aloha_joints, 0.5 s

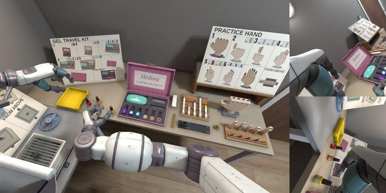R joints 42 -1 -93 100 -36 -83 6, 438 312 86, 84 -32 -44, 36 93 0, 19, tips 21 31 154, 22 85 155, 9 54 93. L joints 107 111 -118 125 128 -20 -60, 441 456 264, 35 -24 -91, -75 51 -42, 19, tips 21 -30 153, 23 -85 155, 8 -54 93. Torso joints 553. Base. Head 13 54. Camera 120 16 743, 57 13 -81, 22 -98 0
[1.871, 1.944, -2.067, 2.174, 2.239, -0.355, -1.055, 0.16, 0.021, -0.030, 0.153, 0.023, -0.085, 0.155, 0.008, -0.054, 0.093, 0.732, -0.016, -1.628, 1.739, -0.635, -1.442, 0.097, 0.16, 0.021, 0.031, 0.154, 0.022, 0.085, 0.155, 0.009, 0.054, 0.093, 0.553, 0.000, 0.000, 0.000, 0.224, 0.949]

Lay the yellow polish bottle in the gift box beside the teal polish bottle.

[1.871, 1.944, -2.067, 2.174, 2.238, -0.355, -1.055, 0.16, 0.021, -0.031, 0.153, 0.023, -0.084, 0.155, 0.009, -0.055, 0.092, 0.735, 0.004, -1.616, 1.680, -0.636, -1.372, 0.134, 0.15, 0.021, 0.032, 0.154, 0.022, 0.084, 0.155, 0.009, 0.054, 0.093, 0.553, 0.000, 0.000, 0.000, 0.224, 0.949]
